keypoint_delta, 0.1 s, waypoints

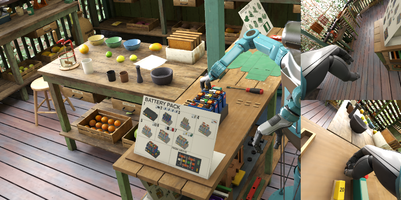R 207 1147 1941, 0 100 0, -56 0 83, 15, tips 15 30 124, 21 57 125, 4 62 125. L 312 841 997, 0 100 0, 99 0 13, 43, tips 15 -18 125, 21 -76 126, 5 -76 126. Base. Camera 2036, -6 51 86, 99 12 0

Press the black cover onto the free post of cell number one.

R500478496491500513507500489t501514496i499491497m500494498 L499500500497501499506501502t500500500i500500500 B500500500
